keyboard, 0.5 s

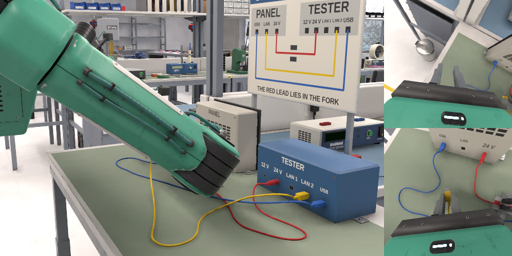R -79 301 1126, 32 79 53, 85 1 -52, 15. L -248 163 1395, 41 80 45, 73 1 -68, 28. Base. Camera 368, 0 21 98, 100 0 0

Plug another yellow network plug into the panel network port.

R> d48 w41 e21 x15
